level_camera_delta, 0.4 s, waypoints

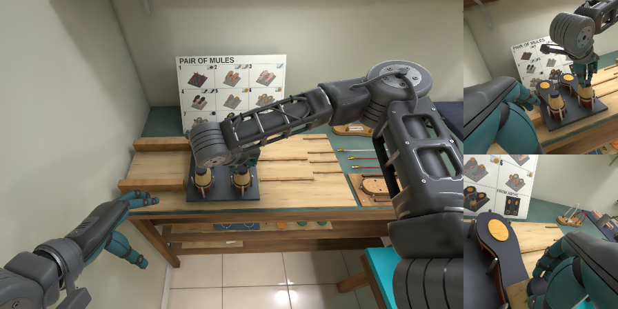R 29 502 370, 3 100 3, 75 -4 66, 25, tips 15 26 124, 24 65 125, 6 68 126, -10 43 56. L -165 413 152, 37 91 18, 2 18 -98, 96, tips 15 12 123, 21 -106 124, 4 -106 125, -13 -107 122. Head -46 50. Camera 1520, 0 77 64, 100 0 0

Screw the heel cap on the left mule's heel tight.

R500501499500500500517t500491500i500510500m500509500r500499503 L500500500 E501500
